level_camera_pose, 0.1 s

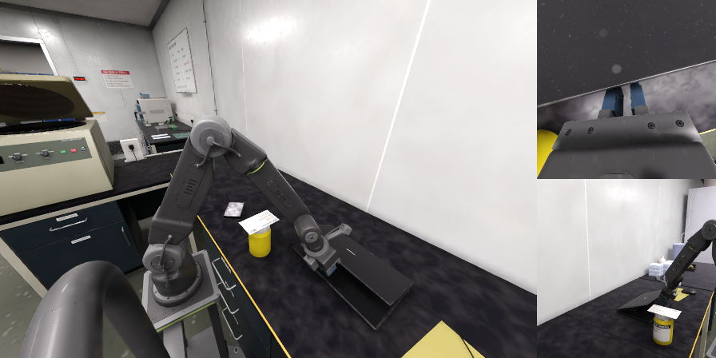R 182 490 377, 44 89 9, 49 -15 -86, 15. Camera 567, 0 44 90, 100 0 0
R546622344544589509549485414015

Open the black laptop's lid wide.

R547621345544589509549485414015
